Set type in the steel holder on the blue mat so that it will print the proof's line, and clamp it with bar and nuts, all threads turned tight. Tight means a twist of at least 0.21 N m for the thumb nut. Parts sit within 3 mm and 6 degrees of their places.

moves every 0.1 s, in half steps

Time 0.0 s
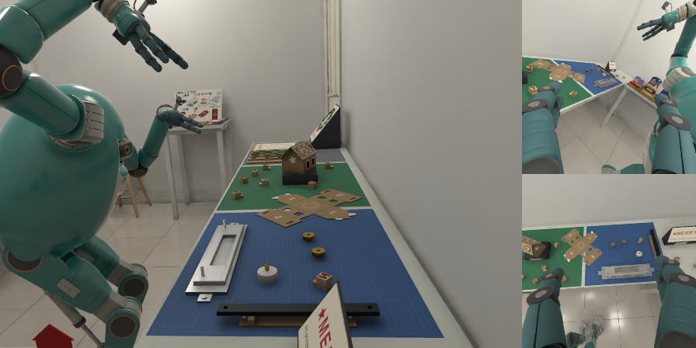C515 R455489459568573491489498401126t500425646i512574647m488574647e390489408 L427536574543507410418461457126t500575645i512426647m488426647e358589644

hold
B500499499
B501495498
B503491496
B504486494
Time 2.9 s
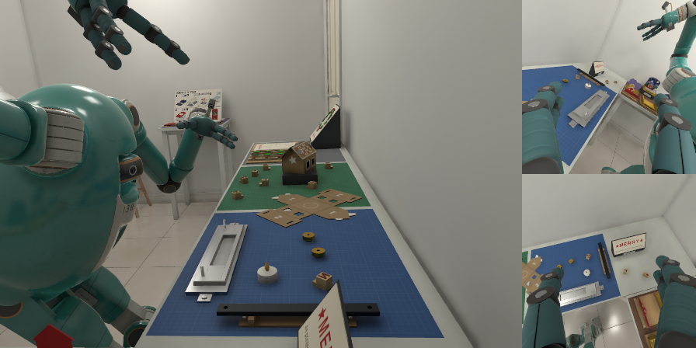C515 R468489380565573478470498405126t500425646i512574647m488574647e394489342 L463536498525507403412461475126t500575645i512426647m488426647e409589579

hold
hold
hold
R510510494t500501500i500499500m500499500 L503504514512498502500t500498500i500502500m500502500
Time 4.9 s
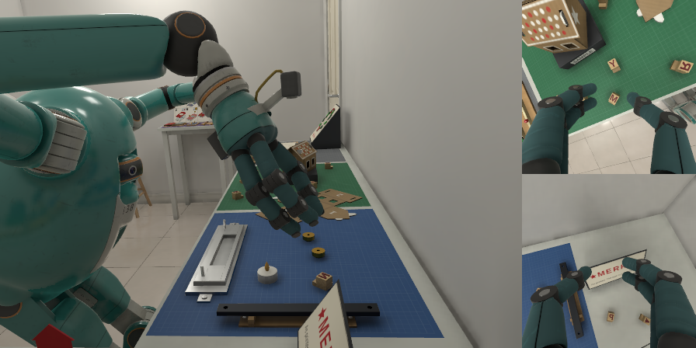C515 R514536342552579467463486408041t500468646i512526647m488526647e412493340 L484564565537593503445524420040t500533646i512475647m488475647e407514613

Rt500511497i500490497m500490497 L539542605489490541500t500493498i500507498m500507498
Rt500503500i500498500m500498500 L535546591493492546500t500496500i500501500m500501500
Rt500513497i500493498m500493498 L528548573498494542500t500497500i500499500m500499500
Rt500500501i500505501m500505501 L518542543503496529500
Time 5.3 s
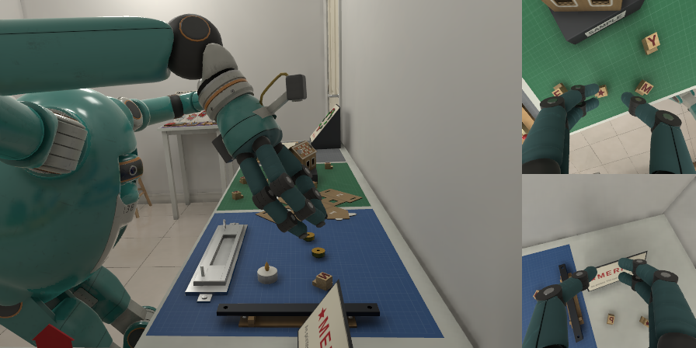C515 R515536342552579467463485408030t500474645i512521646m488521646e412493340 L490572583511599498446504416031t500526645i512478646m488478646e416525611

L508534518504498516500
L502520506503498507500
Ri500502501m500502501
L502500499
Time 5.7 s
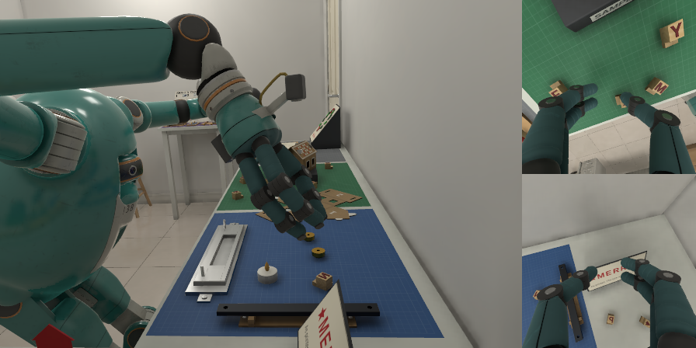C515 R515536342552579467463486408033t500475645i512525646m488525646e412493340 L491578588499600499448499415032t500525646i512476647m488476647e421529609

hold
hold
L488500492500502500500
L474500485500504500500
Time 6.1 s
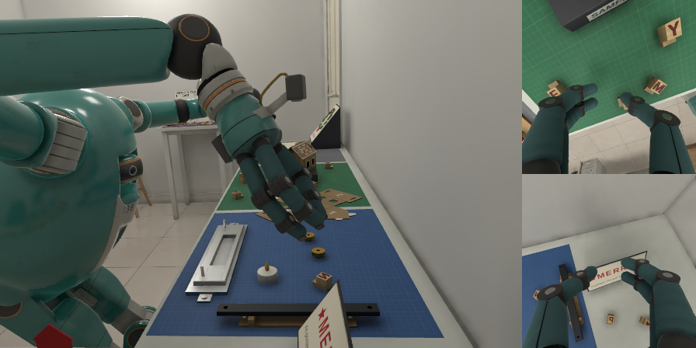C515 R515536342552579467463486408034t500474645i512525647m488525647e412493340 L489578586500600500447500415032t500525646i512476647m488476647e420529610

L461498479502504499500
L453498474500506500500
L458500476
L472500484500504500500
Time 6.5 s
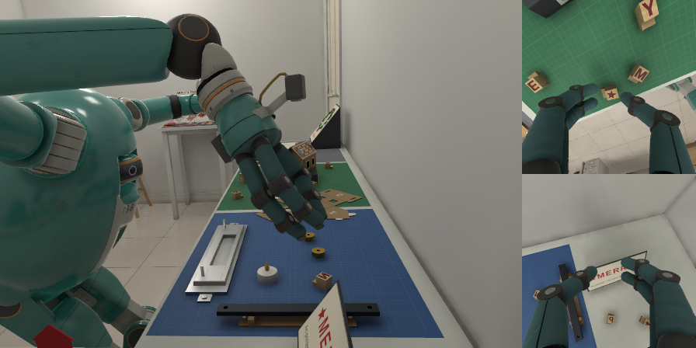C515 R515536342552579467463486408034t500474645i512525647m488525647e412493340 L481578581500600500444500417032t500525646i512476647m488476647e413524612

L486500493
hold
hold
L500500500
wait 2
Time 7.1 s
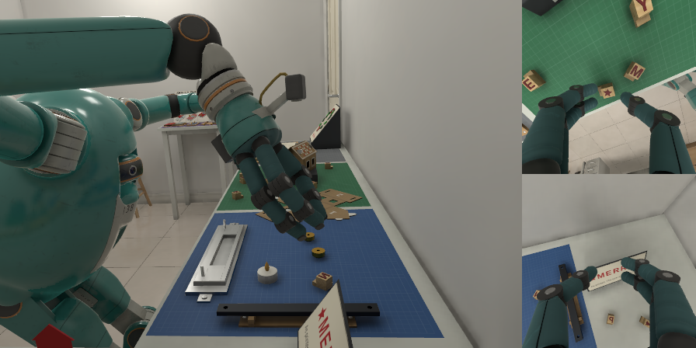C515 R515536342552579467463486408034t500474645i512525647m488525647e412493340 L480578581500600500443500418032t500525646i512476647m488476647e412523612

L498510501502500499500
L499520503503500497500
L499530503503500497500
L497534503
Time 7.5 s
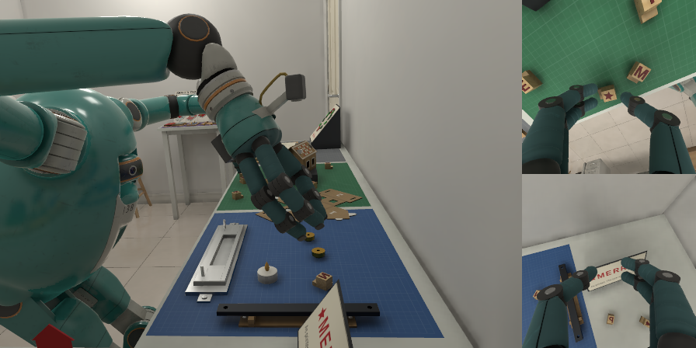C515 R515536342552579467463486408034t500474645i512525647m488525647e412493340 L479583581502600502443503418032t500525646i512476647m488476647e411524612

L499530503502500499500
L501520502
L500512500
hold
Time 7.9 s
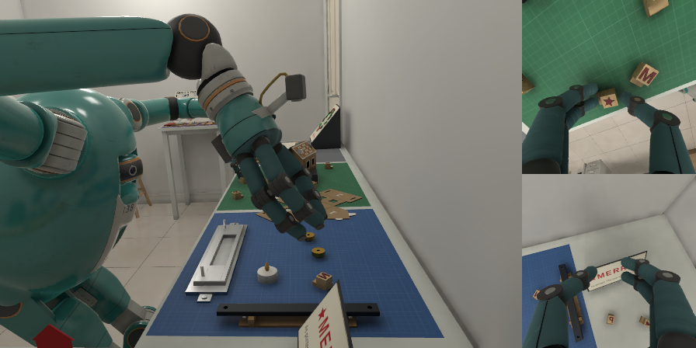C515 R515536342552579467463486408034t500474645i512525647m488525647e412493340 L479586582502600503443503418032t500525646i512476647m488476647e411526612

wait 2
Lt500495500i500505500m500505500
hold
Lt500495500i500505500m500505500
Lt500495500i500505500m500505500
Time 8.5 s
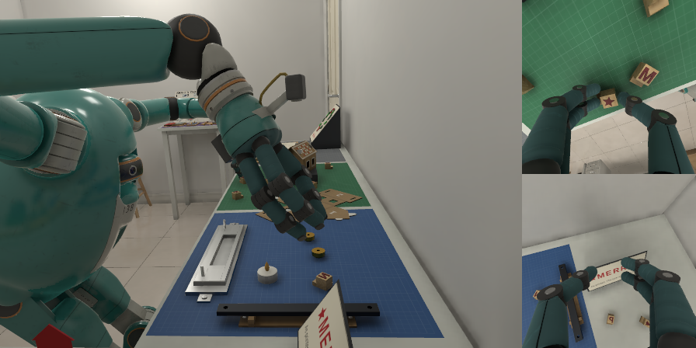C515 R515536342552579467463486408034t500474645i512525647m488525647e412493340 L479587582502600503443503418023t500520646i512480647m488480647e411526612

Lt500497499i500502499m500502499
Lt500494498i500505499m500505499
Lt500491497i500506498m500507498
hold
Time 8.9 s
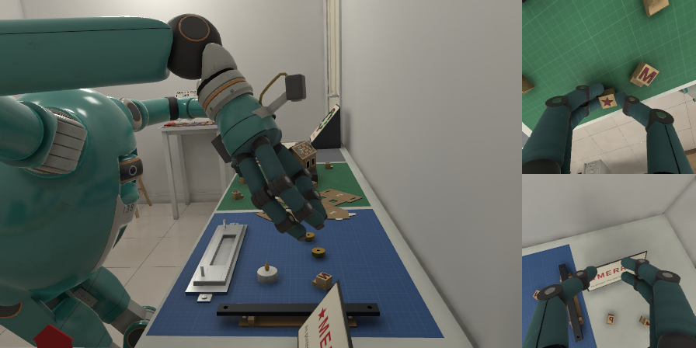C515 R515536342552579467463486408034t500474645i512525647m488525647e412493340 L479586582502600503443503418015t500516645i512486646m488482646e411526612

L500490500i500504499m500508498
L500472500499498498500m500509497
L499444492501494493500
L498418479505488487500t500495498
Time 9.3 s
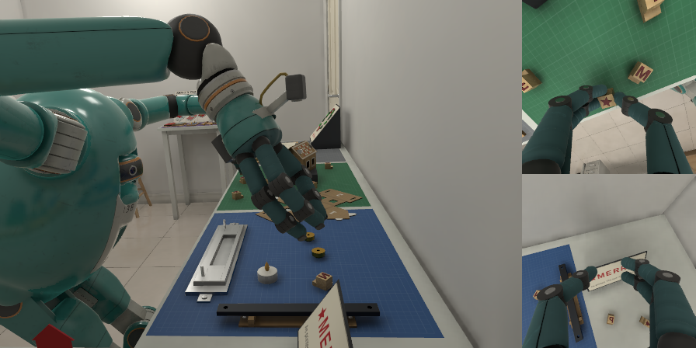C515 R515536342552579467463485408034t500474645i512525647m488525647e412493340 L479580581504600503445505417012t500515645i512489645m488482647e410522613

L497416451506482482500t500496499m500508498
L495432415502476478500i500499500m500507498
L496458389497470477500m500508498
L495482377492468480500t500497499i500499501m500506498
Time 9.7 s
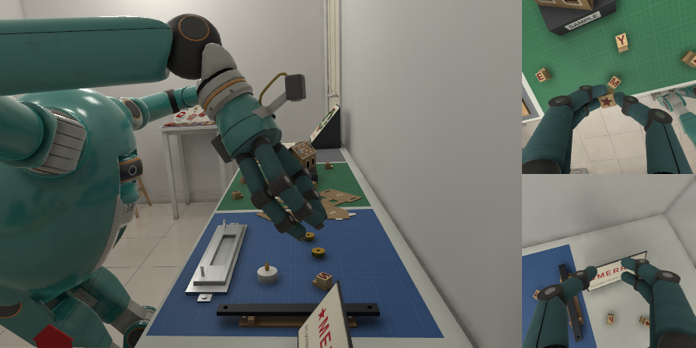C515 R515536342552579467463485408034t500474645i512525647m488525647e412493340 L479566565518598507462514409012t500515645i512489645m488482647e415521611

L495496372486466482500i500499501
L497500372482464482500t500498499e594550455
L497500372478462483500i500499500m500505498e593532449
L496500374473462487500t500498500e589512444
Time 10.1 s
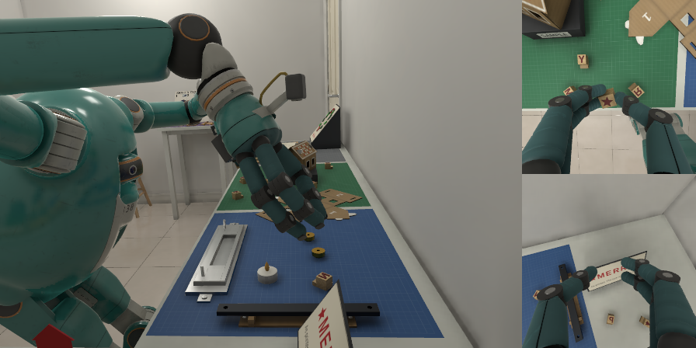C515 R515536342552579467463485408034t500474645i512525647m488525647e412493340 L479565538531595502488506401014t500516645i512488645m488483647e435531603

L495502372469462489500i500499500e589518433
L496502374465462488500t500496499m500506498e582520427
L497500372461462490500m500505499e576518423
L496500374458462492500e567528416
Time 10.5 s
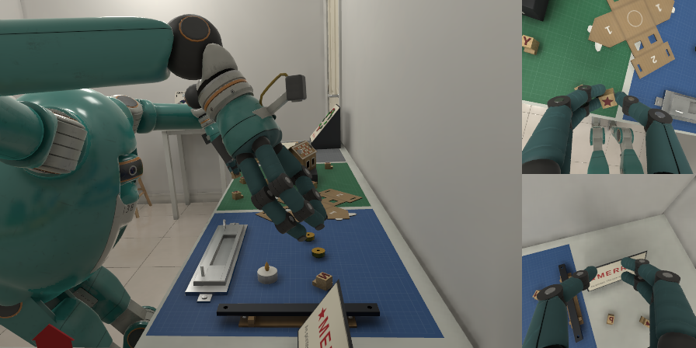C515 R515536342552579467463485408034t500474645i512525647m488525647e412493340 L478565510540591489515482403014t500516646i512487645m488483646e453534587

L496500374457462496500t500497499e561534408
L496502374458464504500m500504499e556520405
L498500373464466513500t500498500i500499501e554504395
L498500373472466522500e551488388
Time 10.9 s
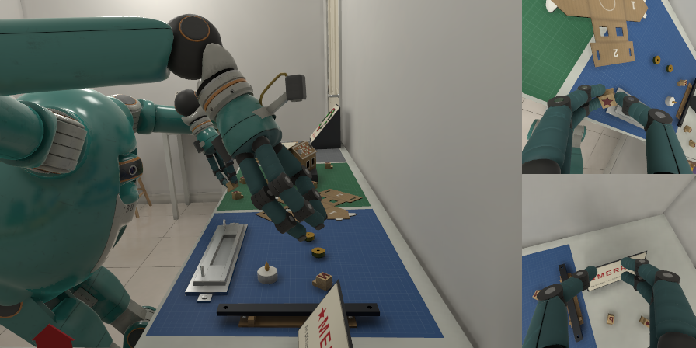C515 R515536342552579467463485408034t500474645i512525647m488525647e412493340 L478565482544586475540457419015t500516646i512487646m488483647e466538566

L499498371481464527500t500499499e546480375
L499498371489464531500i500499500m500503499e535466371
L497498372496466532500t500499499e523468361
L497498372503466529500e510462357
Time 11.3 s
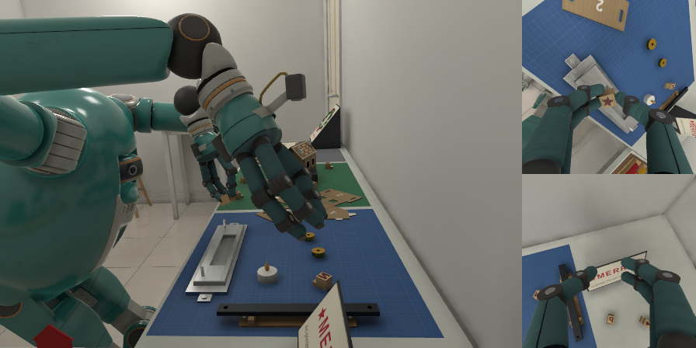C515 R515536342552579467463485408034t500474645i512525647m488525647e412493340 L478565455531592477568462437016t500517646i512486646m488483647e474532538

L498500373509468527500t500496499i500501500m500504499e496450354
L499500377514472523500t500494498i500503499m500506498e481446359
L498508384514474518500e467446362
L499522397514476514500t500496499
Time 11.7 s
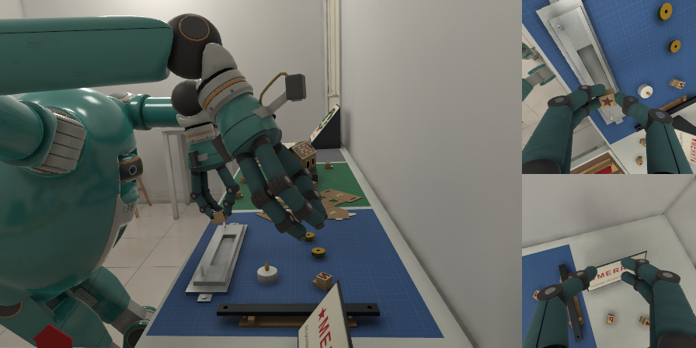C515 R515536342552579467463485408034t500474645i512525647m488525647e412493340 L478566428517598491585481452014t500516645i512487646m488483647e471521507

L500534420513482510500t500497499i500499500m500505499
L501540454509488505500
L503532486503494503500t500498500m500504499
L504516498500498500500
